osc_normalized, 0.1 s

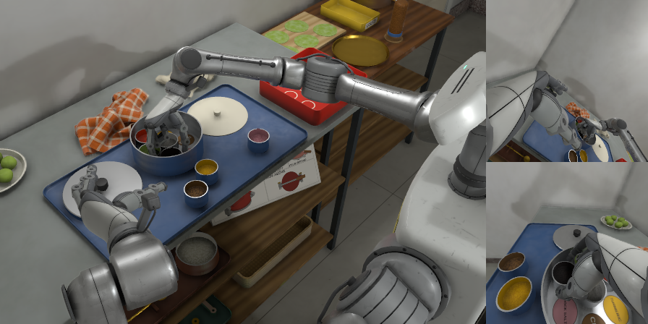R 725 -5 53, -44 23 -87, 47 88 0, 41, tips 12 12 134, 16 89 136, 7 48 68, -11 46 61. L 536 295 325, 39 -87 -30, -91 -41 2, 104, tips 9 10 133, 25 -112 135, 6 -113 135, -11 -113 131. Base. Camera 27 688 966, 41 -59 -70, -82 -57 1

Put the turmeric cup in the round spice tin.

[-0.013, 0.002, 0.066, -0.025, -0.029, -0.014, 0.23, 0.000, 0.000, 0.000, 0.000, 0.000, 0.000, 0.000, 0.000, 0.000, 0.000, -0.001, 0.009, 0.000, 0.000, 0.000, 0.000, 0.000, 0.000, -1.00, 0.000, 0.000, 0.000, 0.000, 0.000, 0.000, 0.000, 0.000, 0.000, 0.000, 0.000, 0.000, 0.000, 0.000, 0.000]
